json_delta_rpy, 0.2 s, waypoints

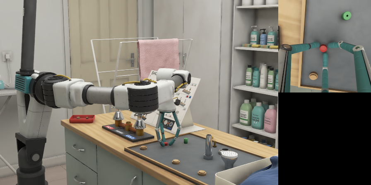R 490 -345 899, 0 0 -100, -34 -94 0, 27, tips 0 -23 199, 15 8 199, -16 11 199. Base. Camera -575 -1607 1430, 58 79 -18, 81 -59 -1

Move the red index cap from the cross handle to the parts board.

{"arm": {"position": {"x": 0.3, "y": -0.3, "z": -1.3}, "grip": 0.24, "thumb": {"thumb_x": 0.0, "thumb_y": -4.4, "thumb_z": 0.9}, "index": {"index_x": 10.0, "index_y": 6.0, "index_z": 1.0}, "middle": {"middle_x": -7.0, "middle_y": 2.0, "middle_z": 1.0}}, "base": {"forward": 0.1, "left": 0.0, "turn_left": 0.0}}
